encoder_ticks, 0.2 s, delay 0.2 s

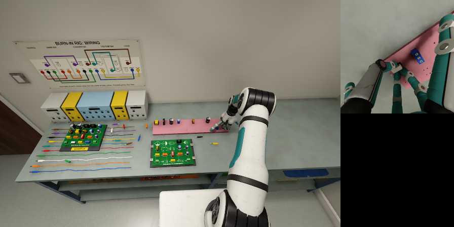R joints 23 66 71 0 43 -23, 655 -247 34, 0 0 -100, 100 0 0, 11, tips 0 -14 147, 112 -36 129, 8 11 148, -8 10 148, -113 -37 129. Torso joints 828. Base. Camera 22 182 922, 66 -3 -75, -4 -100 0
2305,2795,2857,2050,2540,1788,11,0,-14,147,112,-36,129,8,11,148,-8,10,148,-113,-37,129,828,0,0,2048

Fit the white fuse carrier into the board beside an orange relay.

2291,2722,2936,2050,2533,1801,0,0,-2,140,106,-34,135,2,2,141,-1,2,141,-106,-34,135,828,0,0,2048
